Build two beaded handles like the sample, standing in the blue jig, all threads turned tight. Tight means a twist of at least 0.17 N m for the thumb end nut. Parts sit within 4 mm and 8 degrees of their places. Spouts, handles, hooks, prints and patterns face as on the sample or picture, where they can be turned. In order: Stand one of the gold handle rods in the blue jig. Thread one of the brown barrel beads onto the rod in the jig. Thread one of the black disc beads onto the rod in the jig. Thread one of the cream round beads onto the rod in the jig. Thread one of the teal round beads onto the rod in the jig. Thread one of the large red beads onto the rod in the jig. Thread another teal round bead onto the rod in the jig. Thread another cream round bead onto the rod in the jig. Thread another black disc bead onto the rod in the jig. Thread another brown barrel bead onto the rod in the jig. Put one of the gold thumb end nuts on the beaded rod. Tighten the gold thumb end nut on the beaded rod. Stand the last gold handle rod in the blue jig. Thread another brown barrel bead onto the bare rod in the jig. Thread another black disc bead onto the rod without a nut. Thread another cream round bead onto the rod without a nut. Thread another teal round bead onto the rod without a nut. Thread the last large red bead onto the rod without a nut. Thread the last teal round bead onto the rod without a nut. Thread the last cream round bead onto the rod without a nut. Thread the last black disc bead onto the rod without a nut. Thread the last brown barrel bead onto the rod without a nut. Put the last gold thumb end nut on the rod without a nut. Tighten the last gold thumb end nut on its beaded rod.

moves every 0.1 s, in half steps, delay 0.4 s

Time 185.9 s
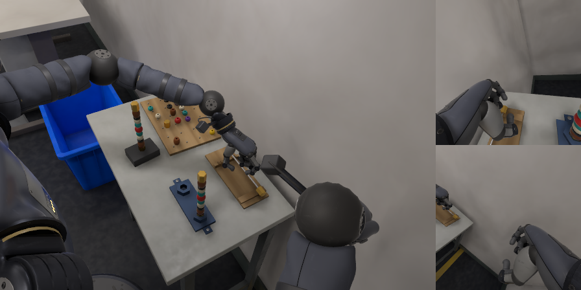C547 R552627316500600500579500561021t516522606i517573607m506544574r490540566l478539559e506607230 L527691397501594467408514536018t517476606i517429607m506457574r490460566l478461559e429632437

L521530515494464505500e528472481
L521530515494464505500e529466476
L522528518494462505500e533470472
L520530514494462505500e533476467
L521530515494464505500e540478457
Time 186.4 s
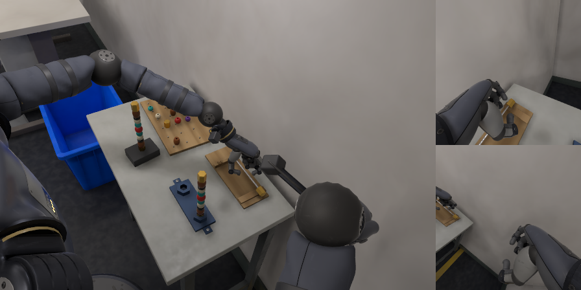C547 R552627316500600500579500561021t516522606i517573607m506544574r490540566l478539559e506607230 L533699401508593463401510503018t517476606i517429607m506457574r490460566l478461559e432630435

L521528515494466505500e542480451
L520524514494466505500e534488456
L515518510495474504500e522500469
L511514508496482502500e511508481
L507508505499490502500e507510490
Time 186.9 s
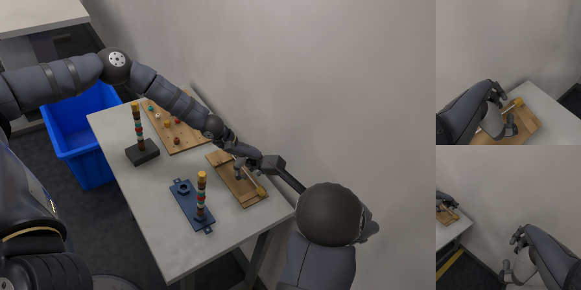C547 R552627316500600500579500561021t516522606i517573607m506544574r490540566l478539559e506607230 L539709405517591462406503466018t517476606i517429607m506457574r490460566l478461559e443623425

Le498504499
L500498500
hold
hold
hold
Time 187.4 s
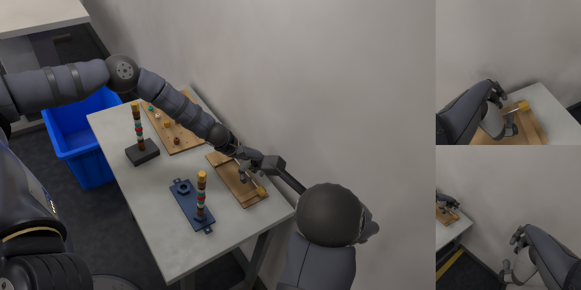C547 R552627316500600500579500561021t516522606i517573607m506544574r490540566l478539559e506607230 L543712407521590462413500450018t517476606i517429607m506457574r490460566l478461559e446624420

L499510502t501496500i501504500
L497522500t501495500i501505500
L498530499e494536501
L500532500i500504500e492544501
L499528502t500499500e492540501
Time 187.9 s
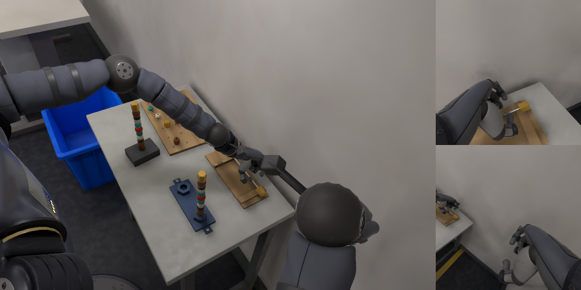C547 R552627316500600500579500561021t516522606i517573607m506544574r490540566l478539559e506607230 L543712407521590462413500450018t517476606i517429607m506457574r490460566l478461559e446623420

L500516500t500499500e496524499
L500508500t500501500e498512499
Lt500496498i501506498m500500498r500500499l501500499
Lt501491496i502510496m500500497r500500497l501500497
Lt501490496i502510495m500500497
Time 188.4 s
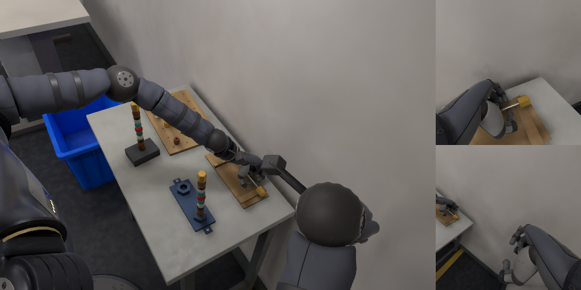C547 R552627316500600500579500561021t516522606i517573607m506544574r490540566l478539559e506607230 L542720407521590462413500450010t517471606i518436608m506457574r490460566l478461559e444633420

Lt500500502i500501502m500500502r500500502l500500502
Lt499504503i499498504
Li499498503l500500502
Lt500498499i500504499m500499498r500499499l500500498
Lt501494498i501506497m500500497r500500497
